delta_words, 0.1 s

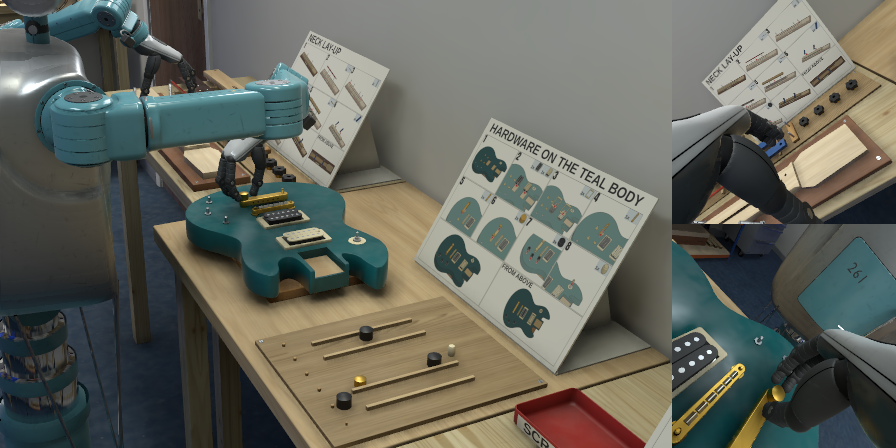R -169 667 1617, 1 100 0, -85 1 -52, 22, tips 15 28 124, 24 65 125, 6 65 125. L -365 564 1928, 0 100 0, -85 0 -53, 96, tips 15 12 123, 21 -106 124, 4 -106 125. Base. Camera 1612, 1 41 91, 100 -1 0

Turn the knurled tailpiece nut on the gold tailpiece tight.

R right 0 tipaway 0 close 9t500505500i500496500m500495500 L right 0
